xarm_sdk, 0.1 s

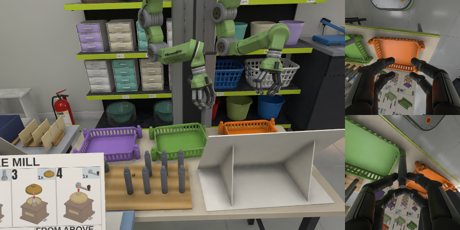R 383 -3 148, 28 19 -94, -57 82 0, 15, tips 18 -15 146, 18 16 146, -18 5 142, -18 -5 142. L 356 271 195, 29 -19 -94, 0 98 -19, 34, tips 18 25 147, 18 -25 147, -18 -25 147, -18 25 147. Base. Camera 1258 -190 613, -87 3 -50, 5 100 -3
right.set_servo_cartesian([382.6, -3.0, 147.6, -180.0, 19.8, -145.3])
right.set_gripper_position(98)
right.move_thumb(18.5, -14.9, 145.6)
right.move_index(18.4, 15.7, 145.8)
right.move_middle(-18.4, 4.7, 142.2)
right.move_ring(-18.4, -4.8, 142.2)
left.set_servo_cartesian([356.4, 270.7, 194.6, -168.4, 16.7, -176.7])
left.set_gripper_position(229)
left.move_thumb(18.4, 25.3, 146.8)
left.move_index(18.4, -24.6, 146.7)
left.move_middle(-18.4, -24.6, 146.7)
left.move_ring(-18.4, 24.7, 146.6)
base.move(0.0, 0.0, 0.0)

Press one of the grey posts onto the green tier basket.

right.set_servo_cartesian([383.1, -3.7, 142.1, -179.9, 19.7, -145.3])
right.set_gripper_position(13)
right.move_thumb(18.5, -15.9, 145.6)
right.move_index(18.4, 14.7, 145.8)
right.move_middle(-18.4, 3.7, 142.2)
right.move_ring(-18.4, -3.8, 142.2)
left.set_servo_cartesian([356.3, 270.7, 194.4, -168.3, 16.7, -176.7])
left.set_gripper_position(233)
left.move_thumb(18.4, 26.0, 146.8)
left.move_index(18.4, -24.6, 146.8)
left.move_middle(-18.4, -24.6, 146.8)
left.move_ring(-18.4, 24.6, 146.8)
base.move(0.1, -0.1, 0.0)
